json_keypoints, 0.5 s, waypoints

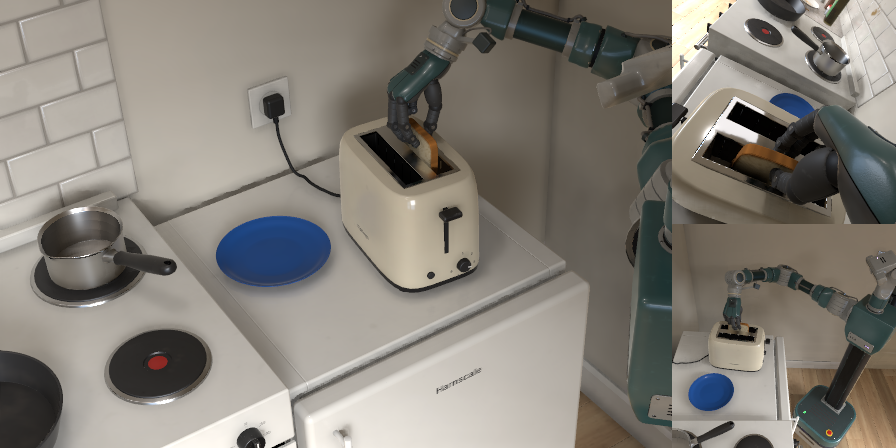R 460 -455 1064, -8 12 -99, 82 57 0, 7, tips 15 35 124, 24 57 125, 7 57 124, -10 41 62, -21 39 57. Camera 163 1082 2050, 23 -77 -59, -97 -24 -6
{"arm": {"points": [469.3, -468.6, 1182.5, 448.8, -462.5, 1063.7, 471.1, -446.9, 1063.7], "thumb": [15.2, 34.8, 123.6], "index": [23.8, 56.7, 124.8], "middle": [6.6, 57.2, 124.5], "ring": [-9.8, 40.9, 62.4], "little": [-21.4, 39.3, 56.9]}}

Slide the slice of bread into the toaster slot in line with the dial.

{"arm": {"points": [469.6, -468.6, 1182.3, 434.6, -472.8, 1063.4, 485.9, -436.9, 1063.6], "thumb": [15.1, 16.2, 124.8], "index": [23.8, 76.3, 125.9], "middle": [6.6, 77.9, 125.6], "ring": [-9.8, 40.9, 64.4], "little": [-21.4, 39.3, 58.9]}}
